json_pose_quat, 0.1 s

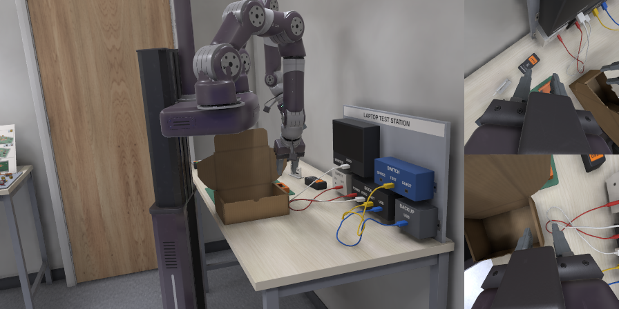R 232 112 151, -13 45 -88, 97 26 -1, 42. L 296 351 255, 42 -21 -88, -42 -91 1, 40. Base. Camera 219 -1294 540, -12 97 -22, 99 11 -7
{"right": {"position": [0.232, 0.112, 0.151], "rotation": [0.193, -0.591, -0.770, -0.143], "gripper": 0.042}, "left": {"position": [0.296, 0.351, 0.255], "rotation": [0.057, 0.948, -0.210, 0.233], "gripper": 0.040}, "base": [0.000, 0.000, 0.000]}

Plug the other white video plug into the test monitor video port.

{"right": {"position": [0.230, 0.115, 0.148], "rotation": [0.191, -0.589, -0.772, -0.143]}, "left": {"rotation": [0.057, 0.948, -0.208, 0.232]}}
